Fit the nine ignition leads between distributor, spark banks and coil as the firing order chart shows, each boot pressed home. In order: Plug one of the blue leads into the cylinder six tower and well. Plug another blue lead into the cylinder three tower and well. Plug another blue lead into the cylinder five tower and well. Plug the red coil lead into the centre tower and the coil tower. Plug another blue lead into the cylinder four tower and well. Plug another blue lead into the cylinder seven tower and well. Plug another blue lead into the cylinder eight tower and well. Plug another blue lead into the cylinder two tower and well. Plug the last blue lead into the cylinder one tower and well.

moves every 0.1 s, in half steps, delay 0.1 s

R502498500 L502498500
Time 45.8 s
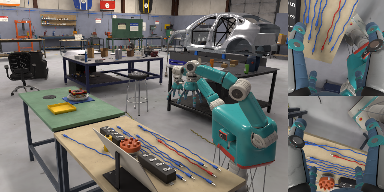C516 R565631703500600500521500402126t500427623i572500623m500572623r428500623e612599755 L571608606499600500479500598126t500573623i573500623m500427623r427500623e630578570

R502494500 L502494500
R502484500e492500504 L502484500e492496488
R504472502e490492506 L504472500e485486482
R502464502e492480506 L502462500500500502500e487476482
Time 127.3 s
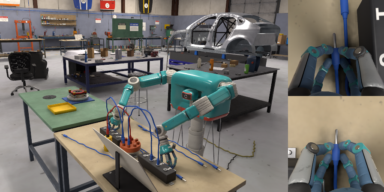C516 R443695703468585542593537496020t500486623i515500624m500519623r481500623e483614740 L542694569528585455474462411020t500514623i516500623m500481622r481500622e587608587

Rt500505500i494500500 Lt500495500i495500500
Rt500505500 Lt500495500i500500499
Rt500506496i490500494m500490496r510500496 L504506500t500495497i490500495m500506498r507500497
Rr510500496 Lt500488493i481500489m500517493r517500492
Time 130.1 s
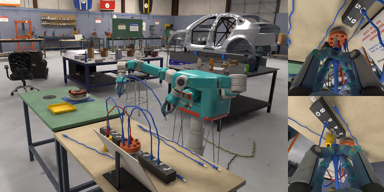C516 R458625692492588454574474437006t500495620i505500620m500515621r483500622e489582784 L530623597455589509535527410006t500503619i507500620m500483622r485500622e624570571

R497578416474540501500 L413560525507464524500t500484487i472500477m500530478r531500477e434522512
R497592416478540501500t500517487i474500477m500471479r532500476 L415576521507462520500t500481485i470500473m500533474r533500474
R500596418480538499500t500519485i472500474m500469476r535500473 L419580520507462518500t500481484i469500471m500534473r534500472
R500596422482538499500t500520484i471500473m500468475r536500472 L421578522505464518500
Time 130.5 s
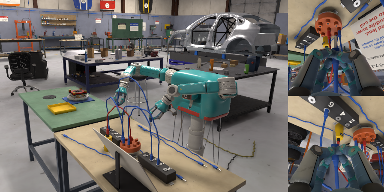C516 R456643674477580444553462424006t500495620i505500620m500514621r483500622e484592774 L511637601440580499552538424005t500503619i506500620m500484622r485500622e608577574

R498594426482538501500i470500472m500468474r536500471 L423578520505466518500
R492584436486534500500 L434574510504468514500
R486572450490530498500 L450566500504472510500
R483556468492524498500 L468554493502478506500
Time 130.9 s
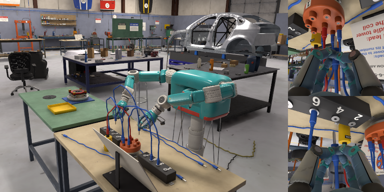C516 R455660661465574443535454418005t500495620i505500620m500514621r483500622e481603763 L497651604434575489563546437005t500502619i506500620m500484622r485500622e596587579

R485544482494518500500 L480542491502484504500t500483487i471500475m500532476r532500476
R492522494t500518485i473500475m500470477r534500474 L490522492500490504500t500488492i477500483m500525484r525500484
R498504498500502500500t500513490i479500483m499477485r527500482 L498506498500496502500
Rt500513491 Lr525500483
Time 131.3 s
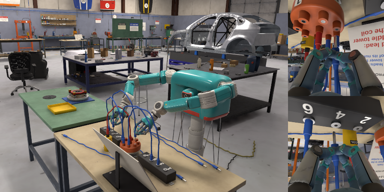C516 R452668657459573445526451416005t500495620i505500620m500514621r483500622e482612757 L493659602434573483568549445006t500503619i507500621m500483622r485500622e591597582

Rm499477485 Lt500488491
R502498502m499477485 L502496500
Rm499477485
Rm499477485r528499481
Rm499477485r528499481
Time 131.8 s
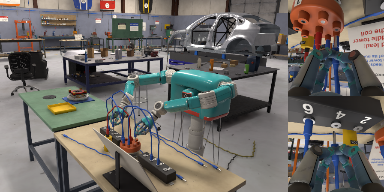C516 R452668657459573445526452416006t500495620i505500620m500514621r483500622e482612757 L493659602434573483568549445006t500503619i507500621m500483622r485500622e591596582

Rm499477485r528499481
R502500500498500500500m499477485r528499481 L500500500498500500500
R500506498494500498500m499477485r528499481 L498508500496500498500
R500510498490500498500m499477485r528499481 L498514500496500496500
R500512498490500498500m499477485r528499481 L498512500496500496500
R500512498492500498500m499477485r528499481 L500508500e494496506
